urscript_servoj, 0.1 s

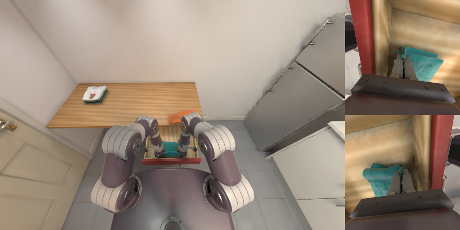R joints -21 55 54 71 -3 0 -66, 345 -77 723, 0 0 -100, -100 -2 0, 9. L joints -17 48 68 61 0 3 -73, 343 104 723, 0 0 -100, 100 2 0, 8. Torso joints 786. Base. Head 0 52. Camera 18 0 1655, 62 0 -79, 0 -100 0
servoj([-0.3742, 0.9540, 0.9457, 1.2352, -0.0565, 0.0087, -1.1602]) # right
rq_move(230) # right
servoj([-0.2925, 0.8401, 1.1824, 1.0638, 0.0085, 0.0577, -1.2706]) # left
rq_move(233) # left
set_torso([0.786])
set_base([0.000, 0.000, 0.0000])
set_head([-0.0010, 0.9062])

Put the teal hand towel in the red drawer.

servoj([-0.3708, 0.9775, 0.9017, 1.2667, -0.0300, 0.0045, -1.1902]) # right
rq_move(240) # right
servoj([-0.2922, 0.8427, 1.1804, 1.0620, 0.0117, 0.0617, -1.2738]) # left
rq_move(242) # left
set_base([0.000, 0.000, -0.0001])
